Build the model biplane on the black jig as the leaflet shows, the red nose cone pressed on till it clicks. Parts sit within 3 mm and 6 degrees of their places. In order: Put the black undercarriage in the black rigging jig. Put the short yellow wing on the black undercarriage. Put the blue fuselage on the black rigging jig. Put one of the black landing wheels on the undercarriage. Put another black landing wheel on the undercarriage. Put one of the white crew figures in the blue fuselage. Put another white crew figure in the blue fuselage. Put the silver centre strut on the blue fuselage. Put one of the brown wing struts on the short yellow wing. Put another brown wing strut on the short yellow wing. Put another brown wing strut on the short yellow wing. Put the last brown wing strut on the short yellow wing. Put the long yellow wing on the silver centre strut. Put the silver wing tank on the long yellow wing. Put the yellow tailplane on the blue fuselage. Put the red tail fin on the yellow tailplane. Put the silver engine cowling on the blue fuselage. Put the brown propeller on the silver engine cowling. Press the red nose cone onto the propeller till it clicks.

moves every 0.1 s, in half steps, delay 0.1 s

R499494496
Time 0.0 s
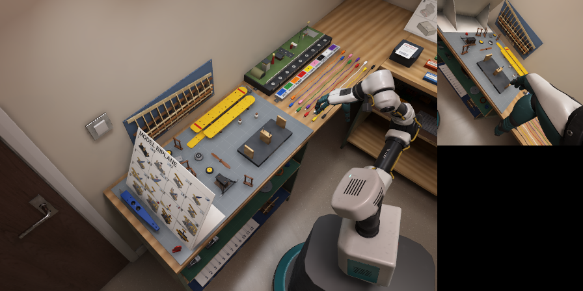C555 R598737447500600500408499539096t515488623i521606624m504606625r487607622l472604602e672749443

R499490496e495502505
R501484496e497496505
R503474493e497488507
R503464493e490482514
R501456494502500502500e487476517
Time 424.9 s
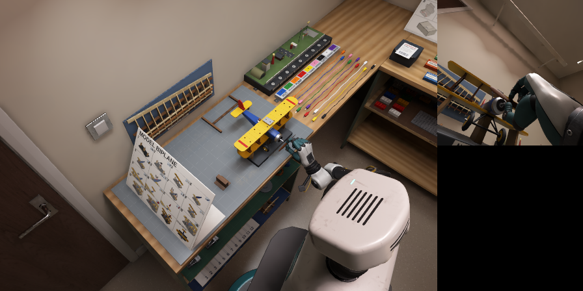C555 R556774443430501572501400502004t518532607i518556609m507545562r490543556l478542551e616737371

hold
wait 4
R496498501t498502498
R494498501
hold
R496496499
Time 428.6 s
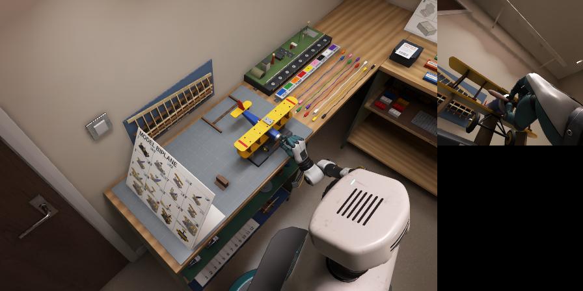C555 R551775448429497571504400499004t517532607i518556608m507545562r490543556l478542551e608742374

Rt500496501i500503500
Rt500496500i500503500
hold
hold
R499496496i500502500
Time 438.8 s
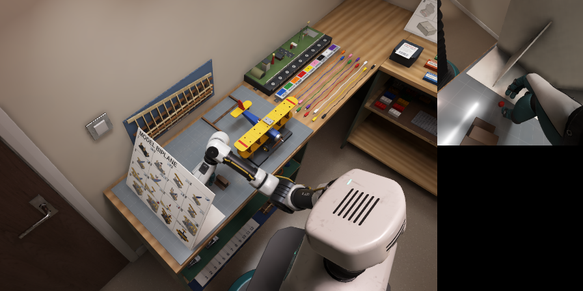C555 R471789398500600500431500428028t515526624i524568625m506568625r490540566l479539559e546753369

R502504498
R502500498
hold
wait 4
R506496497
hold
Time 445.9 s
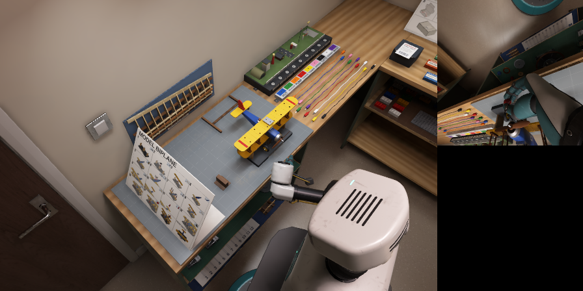C555 R562779427537520591488598484007t515535624i524557625m506558625r490543556l478542551e614747357

R536482538522490463500
R533482535520488464500
R530486531516488467500
R520490519510492478500
hold
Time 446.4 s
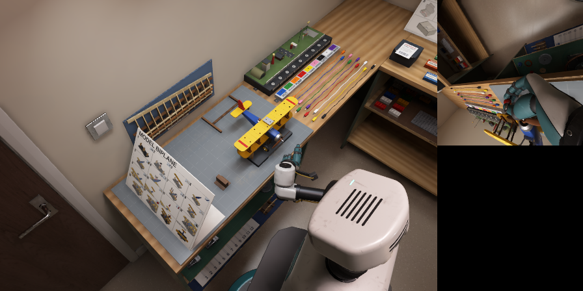C555 R570775436531496595515599499007t515535624i524557625m506558625r490543556l478542551e616745358

hold
hold
hold
hold
R496498501
R494498501
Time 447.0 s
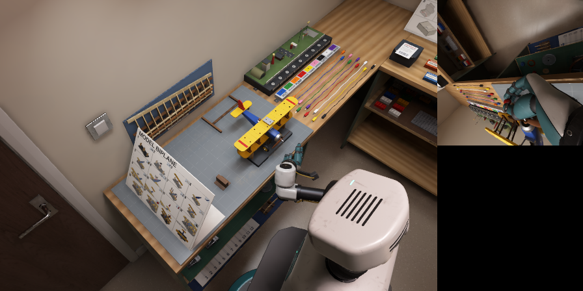C555 R570775436531496595516599499007t515535624i524557625m506558625r490543556l478542551e616745357

R494498501
hold
R496498499
hold
R498498500502500498500
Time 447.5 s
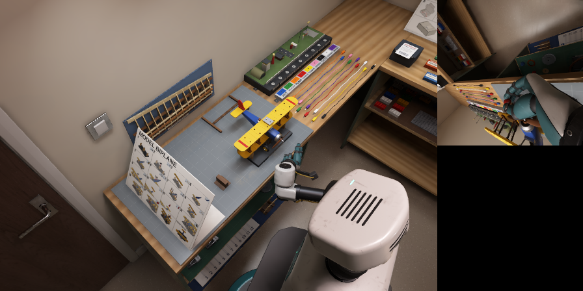C555 R569775436531496595516599499007t515535624i524557625m506558625r490543556l478542551e615746357

R507496507506496489500
R519494515510492476500
R528494519512488465500
R528496519513486461500
R523496516511486461500
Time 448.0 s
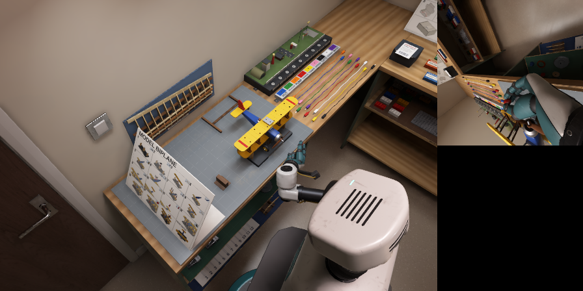C555 R574774439522483596535593509007t515535624i524557625m506558625r490543556l478542551e617745356

R519496513509486462500
R516494511509484462500
R512494510507484462500
R507494507507484462500
R505496505505484462500
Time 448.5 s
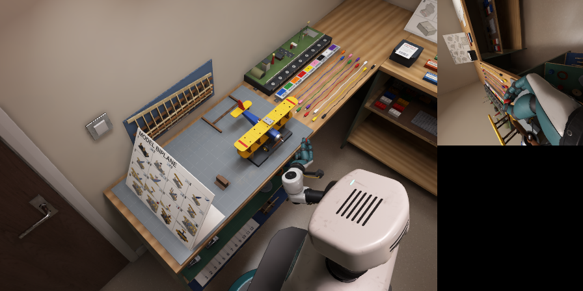C555 R577773442502471596561576522007t515535624i524557625m506558625r490543556l478542551e620743355

R502498502503484463500
R498496500503482463500
R495498497503482463500
R493500495503482463500
R491502494501482461500
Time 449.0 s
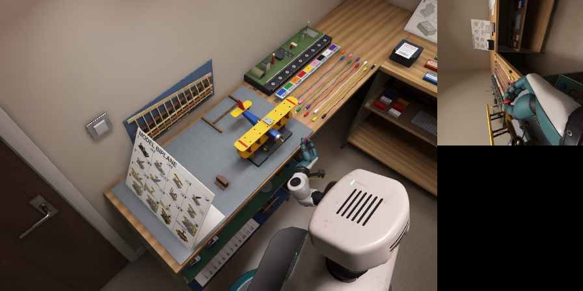C555 R576773442479471593578553534007t515535624i524557625m506558625r490543556l478542551e623741354

R488502492499480462500
R484502491499480464500
R480502491500480465500
R476500490500478465500
R470498491499478464500
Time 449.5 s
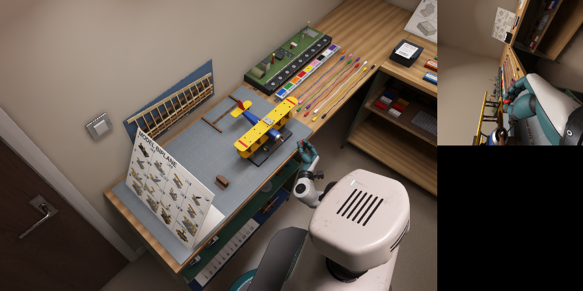C555 R572775440456481588583528548007t515535624i524557625m506558625r490543556l478542551e626738353

R466496492499478464500
R464496492500478465500
R464496494498478470500
R465496498497482474500
R468494504498486480500
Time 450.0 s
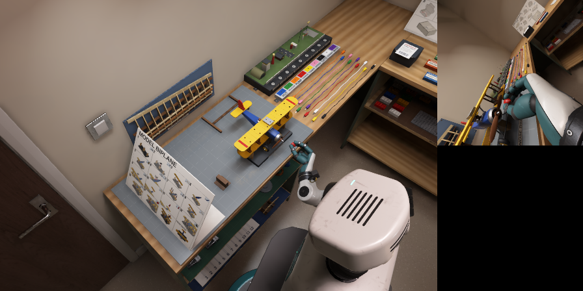C555 R563775438438497578578506562007t515535624i524557625m506558625r490543556l478542551e628735356

R471496507499490486500
R479496508501494492500
R485498507
R491496506
hold
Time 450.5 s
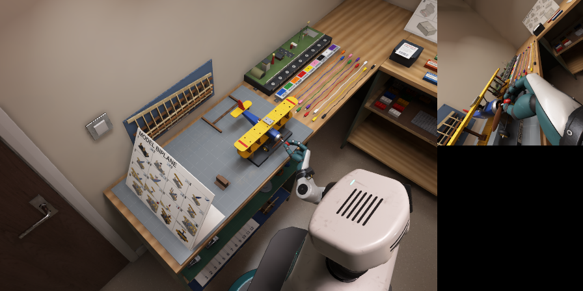C555 R559775440434501575575500566007t515535624i524557625m506558625r490543556l478542551e627735357

hold
R498498498
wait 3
R494500499
R492502499
R490500502
R491498504
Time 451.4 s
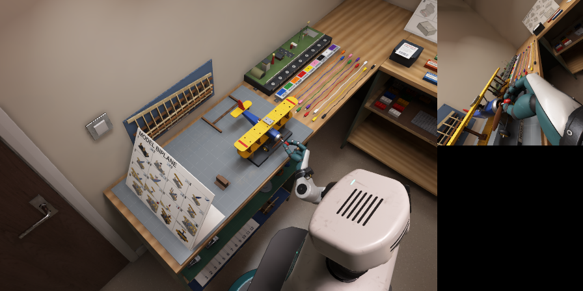C555 R558776440434501575575500566007t515535624i524557625m506558625r490543556l478542551e626736357

R491498504
R492498503
R492498503
R493498505
R493498505
